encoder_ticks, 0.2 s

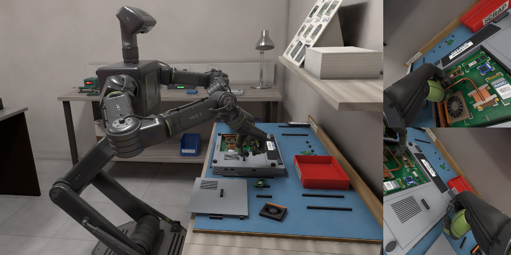R joints 62 66 -55 108 74 -66 13, 501 -284 78, -1 0 -100, 90 44 -1, 3, tips 17 34 106, 18 60 108, 6 43 75, -10 40 66, -22 39 60. L joints 81 15 -87 105 44 -96 93, 479 -17 47, 1 1 -100, -100 -10 -1, 6, tips 15 -38 124, 23 -59 125, 6 -59 125, -10 -40 66, -21 -39 60. Torso joints 320. Base. Camera 475 -1228 485, -16 94 -31, 99 16 -3
2752,2795,1418,3273,2891,1302,2190,3,17,34,106,18,60,108,6,43,75,-10,40,66,-22,39,60,2972,2216,1055,3242,2548,961,3101,6,15,-38,124,23,-59,125,6,-59,125,-10,-40,66,-21,-39,60,320,0,0,2048

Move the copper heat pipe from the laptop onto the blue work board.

2752,2795,1418,3274,2891,1302,2190,3,17,34,106,18,61,108,6,43,75,-10,40,66,-21,39,60,2970,2215,1053,3243,2547,962,3101,0,15,-40,125,23,-54,125,6,-54,125,-10,-40,66,-21,-39,60,320,0,0,2048
